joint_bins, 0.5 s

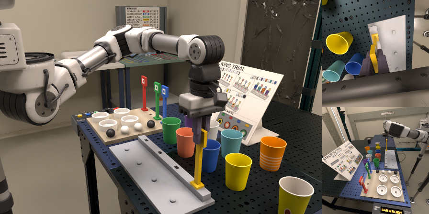R joints -33 107 81 118 71 90 4, 606 -196 183, 0 1 -100, -100 -1 0, 11. Torso joints 605. Base. Camera 214 -676 492, 47 81 -35, 87 -49 1

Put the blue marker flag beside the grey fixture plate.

128 131 124 126 124 131 129 65 128 128 128 128
